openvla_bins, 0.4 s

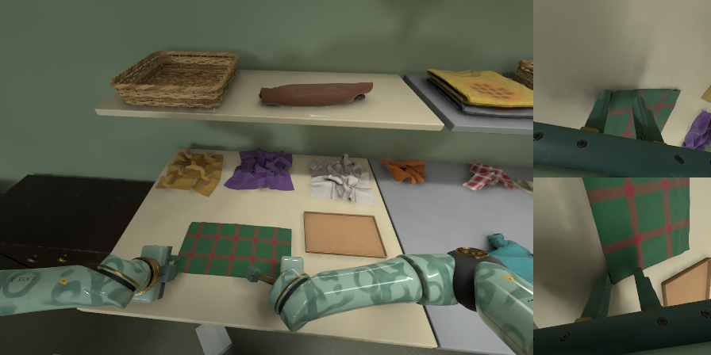R 55 257 538, 3 30 95, 8 -95 29, 32. L -250 238 558, 4 28 96, 8 -96 28, 31. Base. Head 6 46. Camera 1409, 0 -70 -72

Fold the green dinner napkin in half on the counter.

128 119 120 115 127 128 76 128 119 120 115 127 129 74 128 128 128 128 128
